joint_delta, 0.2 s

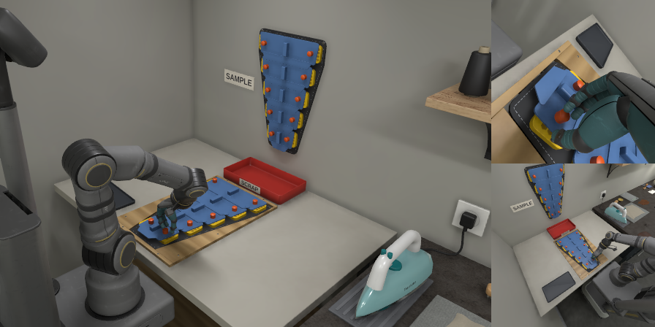R joints -23 -18 -30 140 32 63 -111, 284 66 50, 0 0 -100, 2 100 0, 25, tips 13 20 105, 18 57 105, 4 58 105. Torso joints 483. Base. Camera -379 -830 809, 66 60 -44, 69 -73 4

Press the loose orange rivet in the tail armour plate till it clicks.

R498518489510510486473501t499500500i500500500m500500500 B500500500
